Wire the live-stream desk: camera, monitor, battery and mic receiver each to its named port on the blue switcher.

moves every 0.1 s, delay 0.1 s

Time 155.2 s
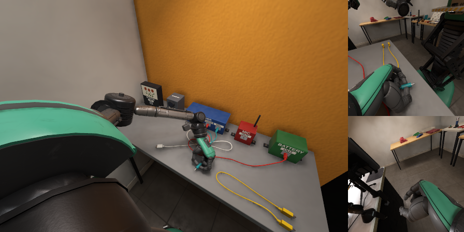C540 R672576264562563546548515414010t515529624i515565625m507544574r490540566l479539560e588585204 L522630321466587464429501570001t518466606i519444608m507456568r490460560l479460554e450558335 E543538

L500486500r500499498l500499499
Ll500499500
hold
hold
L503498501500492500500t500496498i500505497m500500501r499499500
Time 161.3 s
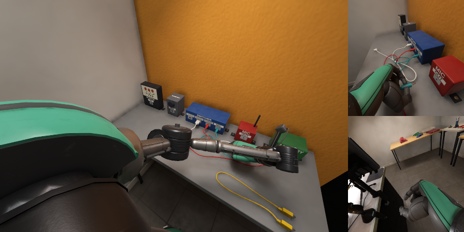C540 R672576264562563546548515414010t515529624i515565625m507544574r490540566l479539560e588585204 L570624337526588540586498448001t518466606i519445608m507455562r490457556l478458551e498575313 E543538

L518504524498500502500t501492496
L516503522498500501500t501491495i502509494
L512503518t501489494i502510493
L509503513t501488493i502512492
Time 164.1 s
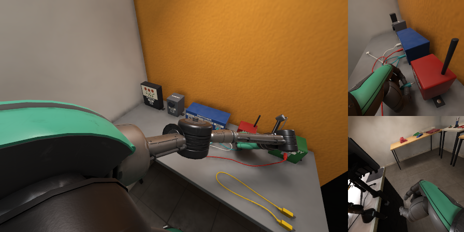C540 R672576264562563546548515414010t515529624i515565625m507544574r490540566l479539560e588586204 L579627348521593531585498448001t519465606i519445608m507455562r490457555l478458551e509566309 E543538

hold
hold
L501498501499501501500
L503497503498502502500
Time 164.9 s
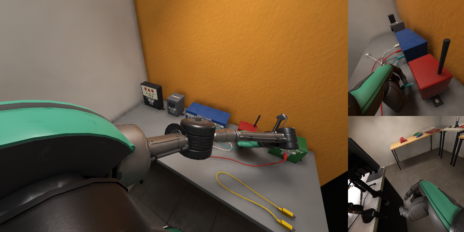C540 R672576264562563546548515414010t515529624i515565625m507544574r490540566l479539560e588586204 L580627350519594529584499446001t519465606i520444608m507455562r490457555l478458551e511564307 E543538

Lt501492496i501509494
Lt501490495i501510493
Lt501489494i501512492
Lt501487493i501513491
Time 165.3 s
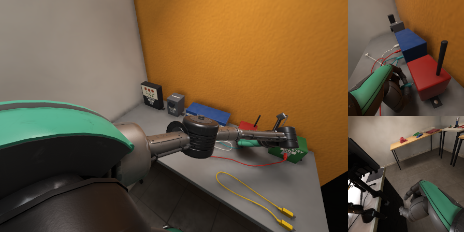C540 R672576264562563546548515414010t515529624i515565625m507544574r490540566l479539560e588585204 L581627350519594529584499446001t519465606i520444608m507455562r490457555l478458551e512563307 E543538

Li502513491
L503499502501499499500t502484491i502516488
L504499503501497499500t502482490i503517487
L504500505501497499500t502484491i503515489
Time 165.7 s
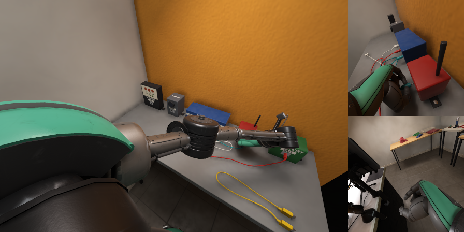C540 R672576264562563546548515414010t515529624i515565625m507544574r490540566l479539560e588585204 L581627351520593530585499447000t518465606i519444608m507455562r490457555l478458551e514562305 E543538

L504500506502497499500t502483490i504517488
L504500505505498497500
L504499505508500495500t503483490
L505499506509501494500
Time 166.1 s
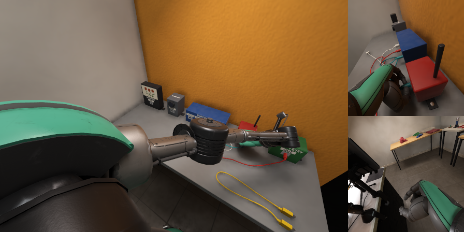C539 R672576264562563546548515414010t515529624i515565625m507544574r490540566l479539560e588586204 L582627352521591535587498451000t517464606i518444608m507455562r490457555l478458551e515562304 E543538

L506500506508500495500
L505499505505500496500
hold
hold
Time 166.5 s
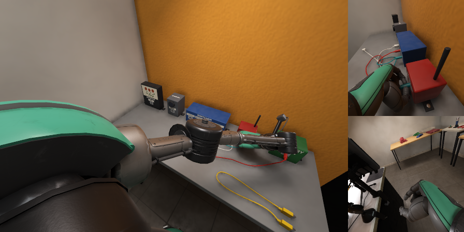C539 R672576265562563546548515414010t515529624i515565625m507544574r490540566l479539560e588586204 L583627353527586542587497451000t516464606i518443609m507455562r490457555l478458551e513564306 E543538

hold
L501499501t505488493i504515489
L499500499501500500500t505490495i503513491
L499500498t504492496i502511492
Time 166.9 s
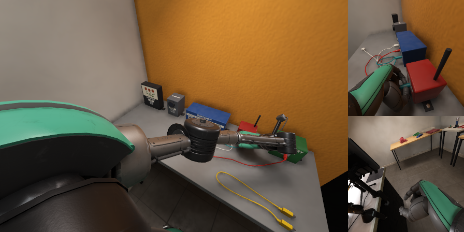C540 R672576264562563546548515414010t515529624i515565625m507544574r490540566l479539560e588585204 L583627353527586543587497450000t517464606i518444608m507455562r490457555l478458551e512565307 E543538

Lt503493497i502510494
Lt503494498i502509495
Li502508495
Lt502496498i501506496
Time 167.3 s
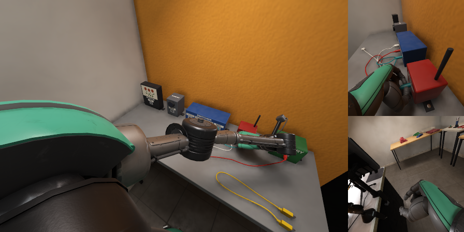C540 R672576264562563546548515414010t515529624i515565625m507544574r490540566l479539560e588585204 L582627353527586543587497450001t518465606i519444608m507455562r490457555l478458551e511565307 E543538

Lt500499500i500502499
Lt499500500i499500500
Lt500501500i500499500
Lt500502500i500498500
Lt500503500i500498499
Lt499506500i499493499m500501502r500501501l500501501
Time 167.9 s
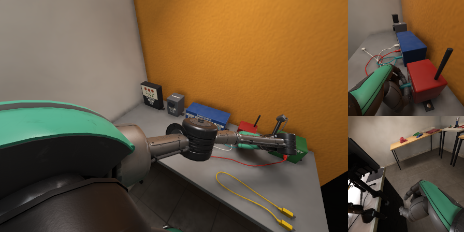C540 R672576264562563546548515414010t515529624i515565625m507544574r490540566l479539560e588585204 L583627353527586543587497450004t518467606i518441608m507455562r490457555l478458551e511565306 E543538

Li499492499m500501506r500503503
Lt500503500i500495500m500500507r500501505l501502505
Li500499500m499500506r500501504l501501504
L499498500i500501500m499500505r500501507l501502504
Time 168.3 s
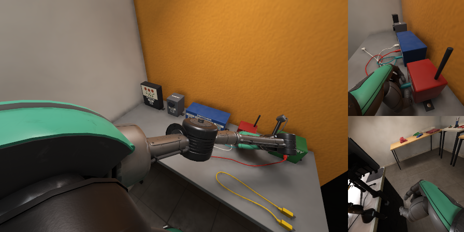C540 R672576264562563546548515414010t515529624i515565625m507544574r490540566l479539560e588585204 L583627353527586543587498450012t518471606i518434608m507455569r490459560l479460555e511565306 E543538

L498492497m500501505r500501505l500501504
L495485493r500500504l500500504
L490484484l500500502
L483485476e480502520
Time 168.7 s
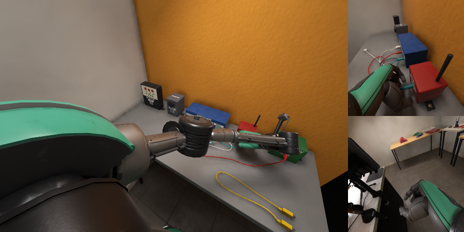C540 R672576264562563546548515414010t515529624i515565625m507544574r490540566l479539560e588585204 L580622349527586543587497450011t518471606i518435608m507457574r490460566l478461559e507565311 E543538

L480486471
L481486472
L488492481
hold
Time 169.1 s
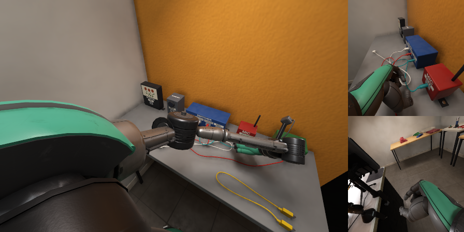C540 R672576264562563546548515414010t515529624i515565625m507544574r490540566l479539560e588586204 L573617339528586543587497450011t518471606i518435608m507457574r490460566l478461559e500567317 E543538

L500500499
hold
hold
hold
hold
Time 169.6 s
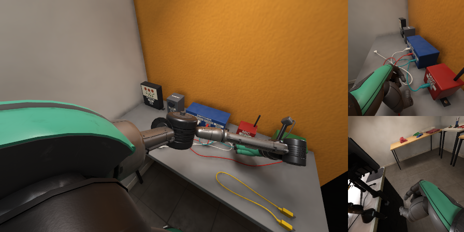C540 R672576264562563546548515414010t515529624i515565625m507544574r490540566l479539560e588585204 L573617339527586543587498450011t518471606i518435608m507457574r490460566l478461559e500567317 E543538

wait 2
L497491494e499490507
L496489493e499488508
L498493497
hold
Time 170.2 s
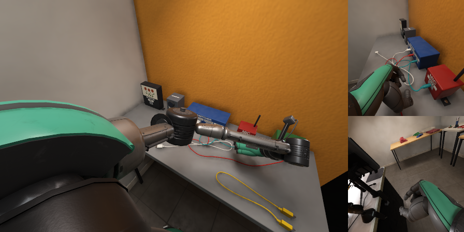C540 R672576264562563546548515414010t515529624i515565625m507544574r490540566l479539560e588585204 L572614337527586543587498450011t518471606i518435608m507457574r490460566l478461559e500564319 E543538

hold
hold
L483489501499508500500t499505500i499495500e478491520
L464479500499515500500e456481537
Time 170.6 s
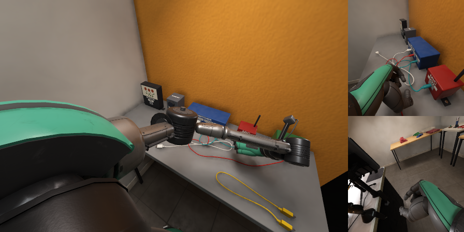C540 R672577264562563546548515414010t515529624i515565625m507544574r490540566l479539560e587586204 L570613337529586542585498447012t518472606i517434608m507457574r490460566l478461559e497562322 E543538

L452474499500518500500e445478539
L451475497500518500500i500499500e444480530
L453475498500517501500e443481523
L455474498499517501500e442480517
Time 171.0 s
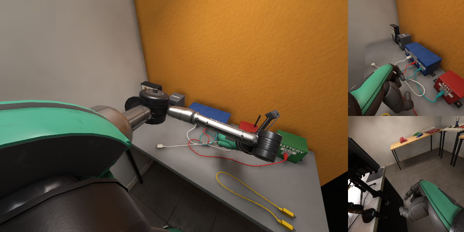C540 R672576264562563546548515414010t515529624i515565625m507544574r490540566l479539560e588585204 L551602336539586533568497427018t517476606i517430608m507457574r490460566l478461559e474554335 E543538

L455475498499518501500e437480512
L457476499500517500500e438481505
L472485499500510500500e460487501
L490494499
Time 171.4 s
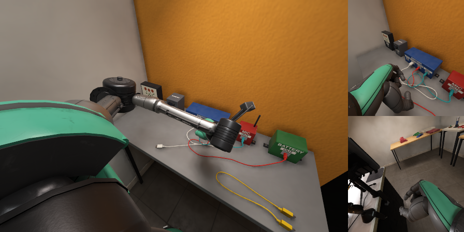C540 R672576264562563546548515414010t515529624i515565625m507544574r490540566l479539560e588585204 L535593335545586524550497414018t517476606i517430608m507457574r490460566l478461559e451546339 E543538

hold
L502500500500500501500
hold
hold
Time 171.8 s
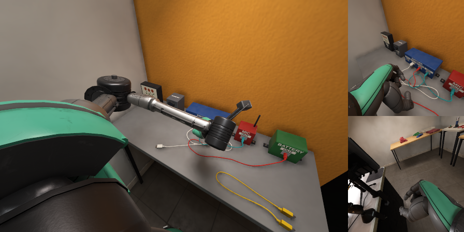C540 R672576264562563546548515414010t515529624i515565625m507544574r490540566l479539560e588585204 L534593335545586524550498413018t517476606i517430608m507457574r490460566l478461559e450546339 E543538

hold
hold
hold
L503500500500501499500
L506500501500503499500
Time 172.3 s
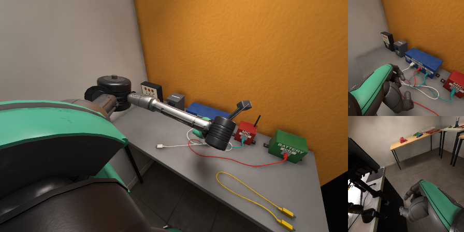C540 R672576264562563546548515414010t515529624i515565625m507544574r490540566l479539560e588585204 L534593335545586524550498414018t517476606i517430608m507457574r490460566l478461559e451546339 E543538

L509500502500505498500
L513500503501506497500
L518500503501508496500e501496501
L522500503501511495500e501494501
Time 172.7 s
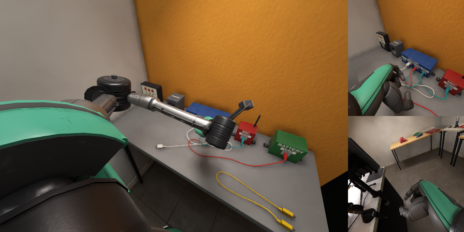C540 R672576264562563546548515414010t515529624i515565625m507544574r490540566l479539560e588585204 L539593336549584521543497410018t517476606i517430608m507457574r490460566l478461559e451546339 E543538

L525498503502513495500e501494501
L528497503503515495500e501496501
L531495503504517494500e501495501
L533495502505519493500e501495501
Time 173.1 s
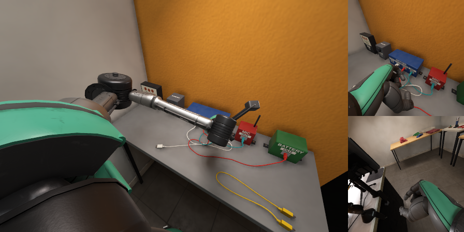C540 R672576264562563546548515414010t515529624i515565625m507544574r490540566l479539560e588586204 L551592337559580512524497403018t517476606i517430608m507457574r490460566l478461559e452543339 E543538

L534493501506522494500e501494501
L534491499508524494500e500493501
L533490497509525494500e500492501
L532490495511527495500e501492501
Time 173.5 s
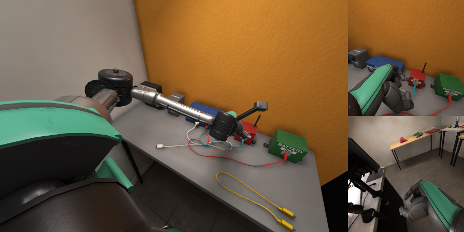C540 R672576264562563546548515414010t515529624i515565625m507544574r490540566l479539560e588585204 L566589336567574499492506400018t517476606i517430608m507457574r490460566l478461559e453540340 E543538

L529490493513529495500e502492500
L526490490515531496500e499491501
L522491487516532497500e502492500
L516495485518533498500e502493500
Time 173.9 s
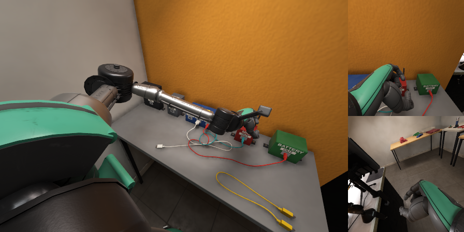C540 R672576264562563546548515414010t515529624i515565625m507544574r490540566l479539560e588585204 L578585332568571484453526416018t517476606i517430608m507457574r490460566l478461559e454537340 E543538

L510497484519534499500e502490500
L503503483520535500500e502491500
L496505484520536501500
L488509486520536503500
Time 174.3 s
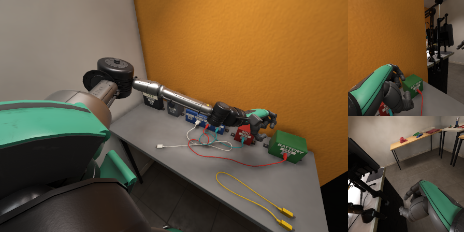C540 R672577264562563546548515414010t515529624i515565625m507544574r490540566l479539560e588586204 L582585326560576475424544451018t517476606i517430608m507457574r490460566l478461559e455534340 E543538

L481514489520536504500
L474516492520537505500
L467518497519536507500
L460519502517535508500
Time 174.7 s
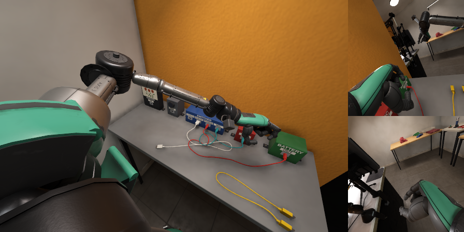C539 R672577265562563546548515414010t515529624i515565625m507544574r490540566l479539560e588586204 L572592320539588472412544517018t517476606i517430608m507457574r490460566l478461559e455528340 E543538

L454519507515535509500
L450517512514534511500
L447514517513533512500
L445509520510531513500
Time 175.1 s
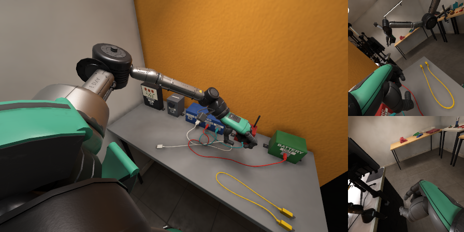C539 R672577265562563546548515414010t515529624i515565625m507544574r490540566l479539560e588586204 L552600325515597480429524566018t517476606i517430608m507457574r490460566l478461559e454525340 E543538

L444505523508529514500e502488498
L443501525506527515500
L445496525504524516500
L447491525503522516500
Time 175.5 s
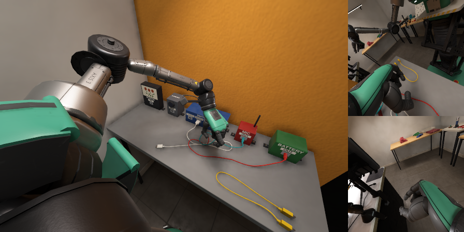C540 R672576264562563546548515414010t515529624i515565625m507544574r490540566l479539560e588585204 L527601335490599491459505591018t517476606i517430608m507457574r490460566l478461559e454520339 E543538

L450488525502520516500
L454485524500517515500
L459483521499515515500
L463482519499513514500e504491498
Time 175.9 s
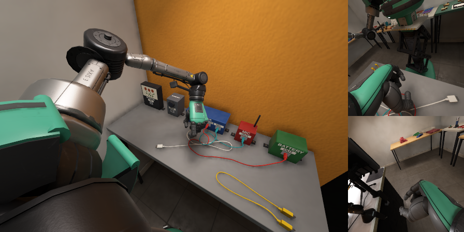C540 R672576264562563546548515414010t515529624i515565625m507544574r490540566l479539560e588585204 L506596346469595498485497599018t517476606i517430608m507457574r490460566l478461559e453518338 E543538

L468482516498510512500
L473483513498508511500
L477484511498506510500
L482487509498505508500
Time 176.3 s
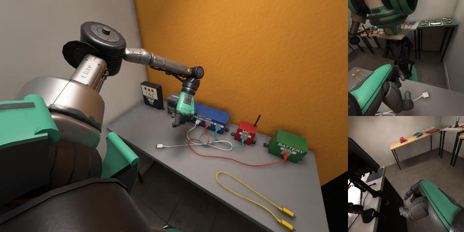C540 R672576264562563546548515414010t515529624i515565625m507544574r490540566l479539560e588585204 L492588353453588502500498600018t517476606i517430608m507456574r490460566l478461559e453515338 E543538

L487490506499504506500
L492494504
L496497502499501502500
hold
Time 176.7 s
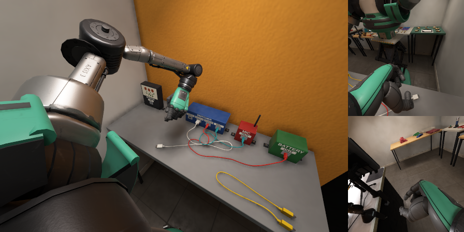C540 R672576264562563546548515414010t515529624i515565625m507544574r490540566l479539560e588585204 L487584355448585503505500600018t517476606i517430608m507456574r490460566l478461559e453514337 E543538

hold
hold
L500499499t500500501i499499501
Lt501505508i499493510
Lt502517516i498480516
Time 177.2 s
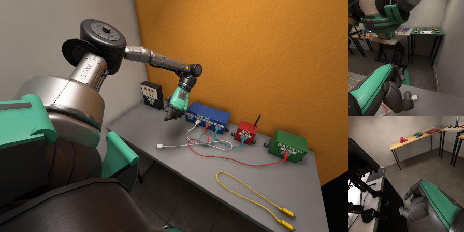C540 R672576264562563546548515414010t515529624i515565625m507544574r490540566l479539560e588585204 L487584355447585502505500600019t517477607i517429609m507456574r490460566l478461559e454514337 E543538

L500500500t501528516i499474514
Lt497529508i500475505
Lt498518501i501485499
Lt498509499
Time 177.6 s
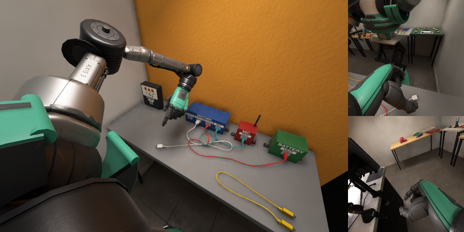C540 R672576264562563546548515414010t515529624i515565625m507544574r490540566l479539560e588585204 L487584355447585502505500600060t517504625i515401625m507456574r490460566l478461559e454514337 E543538

Lt499503499
Li500499500
hold
hold
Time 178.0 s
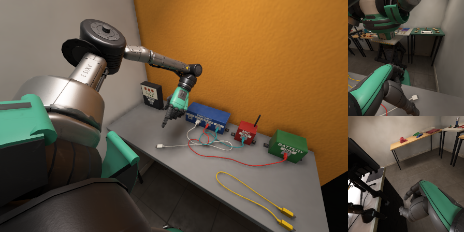C540 R672576264562563546548515414010t515529624i515565625m507544574r490540566l479539560e588585204 L487584355447585502505500600072t515512623i515394623m507456574r490460566l478461559e454514337 E543538

hold
hold
L501518499t500492502i500511502e500513503
L502536499t500487502i499516502e501527506
Re499500500 L501545499t500486501i500516501e502532506
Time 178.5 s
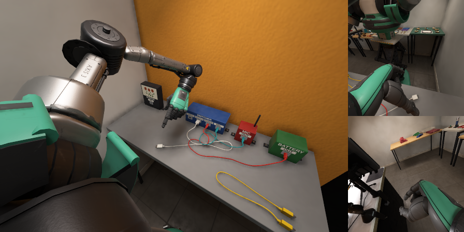C540 R672576264562563546548515414010t515529624i515565625m507544574r490540566l479539560e588585204 L487587355447585502505500600069t515511623i515397624m507457574r490460566l478461559e454516338 E543538

L501544499i500512500e504530504
L501544498500500499500i500512500e509525503
L502543498i500512500e514520502
L502543499t500499498i500512500e512522500
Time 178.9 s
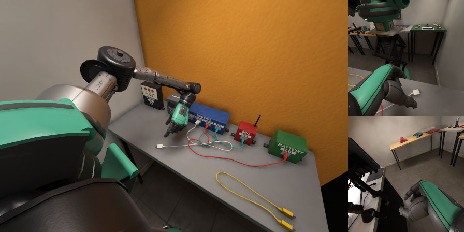C540 R672576264562563546548515414010t515529624i515565625m507544574r490540566l479539560e588586204 L488609355447585502504501600043t515495626i515419625m507457574r490460566l478461559e458531340 E543538

L502541499t500493499i500505500e509526499
L501526499501500499500t500489500i500505500
Lt500488500i500504500
Lt500488500
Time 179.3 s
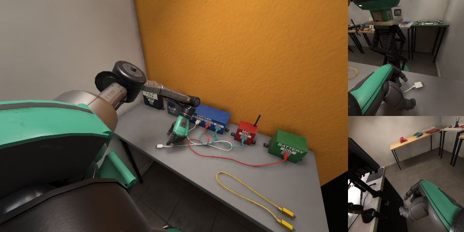C540 R672576264562563546548515414010t515529624i515565625m507544574r490540566l479539560e588585204 L489622354447585502504500600031t515488624i515428625m507457574r490460566l478461559e461538340 E543538

Lt499500500
Lt501487498i502515496m500500499r500500499l500499499
Lt500499500i499500500m499500500r500500501l500500501
Lt500496500r500500501
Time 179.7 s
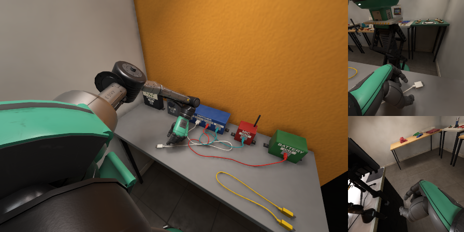C540 R672576264562563546548515414010t515529624i515565625m507544574r490540566l479539560e588586204 L489622354448585502504500600015t515477624i516438624m507457574r490460565l478461559e461538340 E543538

Li499492502m500500501
hold
hold
L500500500
